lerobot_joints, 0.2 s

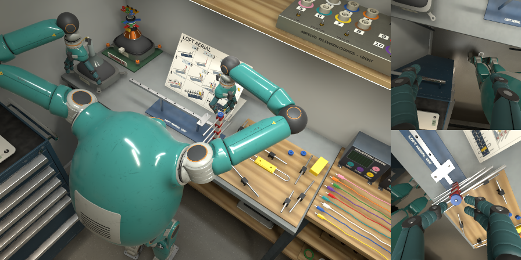R joints 106 68 -74 115 106 -90 110, 411 -163 241, 0 1 -100, 77 -64 -1, 31, tips 0 -25 146, 12 24 147, -12 23 147. L joints 93 130 -51 135 -50 100 -55, 215 377 334, 0 0 -100, 0 -100 0, 126, tips 0 75 145, 12 -74 147, -12 -74 147. Torso joints 466. Base. Camera -432 -409 1186, 57 24 -78, 46 -89 6
{"right_j1.pos": 105.5, "right_j2.pos": 68.0, "right_j3.pos": -73.7, "right_j4.pos": 114.8, "right_j5.pos": 106.3, "right_j6.pos": -89.8, "right_j7.pos": 110.4, "right_grip.pos": 25, "right_thumb_x.pos": 0.0, "right_thumb_y.pos": -24.8, "right_thumb_z.pos": 145.7, "right_index_x.pos": 11.5, "right_index_y.pos": 23.7, "right_index_z.pos": 146.6, "right_middle_x.pos": -11.5, "right_middle_y.pos": 23.3, "right_middle_z.pos": 146.6, "left_j1.pos": 93.4, "left_j2.pos": 130.0, "left_j3.pos": -50.9, "left_j4.pos": 135.2, "left_j5.pos": -50.1, "left_j6.pos": 99.6, "left_j7.pos": -54.9, "left_grip.pos": 100, "left_thumb_x.pos": 0.0, "left_thumb_y.pos": 75.1, "left_thumb_z.pos": 145.4, "left_index_x.pos": 11.5, "left_index_y.pos": -74.0, "left_index_z.pos": 146.6, "left_middle_x.pos": -11.5, "left_middle_y.pos": -74.0, "left_middle_z.pos": 146.6, "t1.pos": 465.8, "forward.pos": 0.0, "left.pos": 0.0, "turn_left.pos": 0.0}

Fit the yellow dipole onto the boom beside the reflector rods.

{"right_j1.pos": 105.4, "right_j2.pos": 67.8, "right_j3.pos": -73.1, "right_j4.pos": 113.6, "right_j5.pos": 106.4, "right_j6.pos": -90.6, "right_j7.pos": 105.3, "right_grip.pos": 25, "right_thumb_x.pos": 0.0, "right_thumb_y.pos": -24.7, "right_thumb_z.pos": 145.9, "right_index_x.pos": 11.5, "right_index_y.pos": 24.0, "right_index_z.pos": 146.6, "right_middle_x.pos": -11.5, "right_middle_y.pos": 23.7, "right_middle_z.pos": 146.6, "left_j1.pos": 93.4, "left_j2.pos": 130.0, "left_j3.pos": -50.9, "left_j4.pos": 135.2, "left_j5.pos": -50.1, "left_j6.pos": 99.6, "left_j7.pos": -55.0, "left_grip.pos": 100, "left_thumb_x.pos": 0.0, "left_thumb_y.pos": 75.1, "left_thumb_z.pos": 145.4, "left_index_x.pos": 11.5, "left_index_y.pos": -74.0, "left_index_z.pos": 146.6, "left_middle_x.pos": -11.5, "left_middle_y.pos": -74.0, "left_middle_z.pos": 146.6, "t1.pos": 465.7, "forward.pos": -0.1, "left.pos": 0.0, "turn_left.pos": 0.0}
